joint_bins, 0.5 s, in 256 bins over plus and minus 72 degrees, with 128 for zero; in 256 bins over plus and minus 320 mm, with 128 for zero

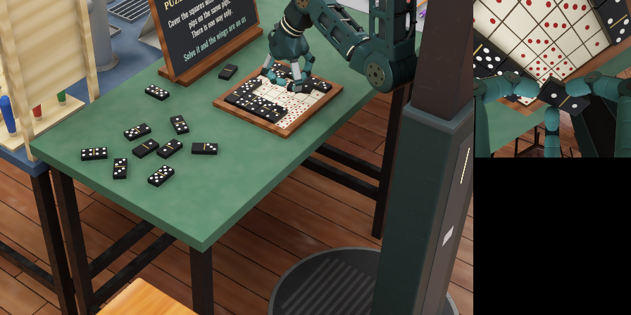R joints 16 -17 124 19 -83 146, 293 -36 68, -17 -2 -99, -93 -34 17, 33, tips 0 -24 135, 22 13 137, -22 12 137. Torso joints 766. Base. Camera -582 1295 1168, 48 -60 -64, -79 -62 0

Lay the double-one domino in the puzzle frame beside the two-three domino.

153 124 117 134 159 112 32 128 128 128 128 128 128 128 128 128 128 128 128 128
